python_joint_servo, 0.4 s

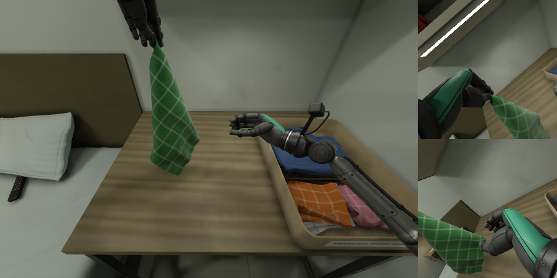R joints 25 45 -22 115 78 -29 57, 540 -75 1001, 9 98 -18, 100 -9 -1, 35, tips 15 22 125, 21 71 125, 4 72 126, -12 72 122, -28 74 109. L joints 100 45 -54 109 61 -83 44, 559 116 1214, 35 -12 -93, -90 22 -37, 0, tips 13 -47 123, 22 -52 126, 4 -52 126, -13 -47 122, -27 -49 109. Torso joints 225. Base. Head 0 32. Camera 154 0 1284, 76 0 -65, 0 -100 0
right.servo_j([0.441, 0.779, -0.383, 1.999, 1.360, -0.504, 0.999])
right.gripper.move(0.035)
right.move_thumb(0.015, 0.022, 0.125)
right.move_index(0.021, 0.071, 0.125)
right.move_middle(0.004, 0.072, 0.126)
right.move_ring(-0.012, 0.072, 0.122)
right.move_little(-0.028, 0.074, 0.109)
left.servo_j([1.745, 0.791, -0.940, 1.894, 1.071, -1.442, 0.760])
left.gripper.move(0.000)
left.move_thumb(0.013, -0.047, 0.123)
left.move_index(0.022, -0.052, 0.126)
left.move_middle(0.004, -0.052, 0.126)
left.move_ring(-0.013, -0.047, 0.122)
left.move_little(-0.027, -0.049, 0.109)
torso.move(0.225)
base.move(0.000, 0.000, 0.000)
head.move(0.000, 0.559)

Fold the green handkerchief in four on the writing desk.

right.move_thumb(0.015, 0.021, 0.125)
left.servo_j([1.746, 0.791, -0.940, 1.894, 1.071, -1.442, 0.760])
left.move_thumb(0.020, -0.079, 0.103)
left.move_index(0.019, -0.029, 0.115)
left.move_middle(0.005, -0.041, 0.120)
